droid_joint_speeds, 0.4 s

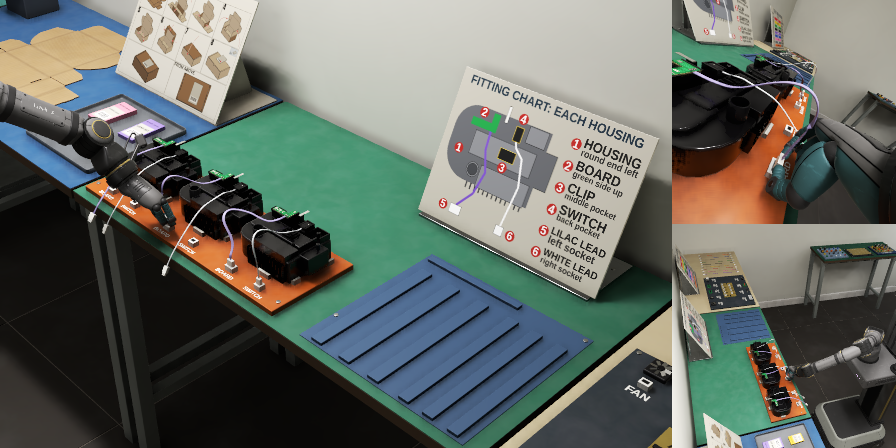R joints -45 65 -47 86 -3 40 124, 575 -21 27, 34 -7 -94, -8 -100 5, 5, tips 15 26 90, 16 50 92, 5 38 53. Torso joints 550. Base. Camera -292 -1432 1079, 57 61 -55, 73 -69 -1

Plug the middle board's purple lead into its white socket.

[0.00, -0.02, -0.01, 0.01, 0.00, 0.01, 0.00, 1.00, 0.000, 0.000, 0.000, 0.000, 0.000, 0.000, 0.000, 0.000, 0.000, 0.000, 0.000, 0.000, 0.000]
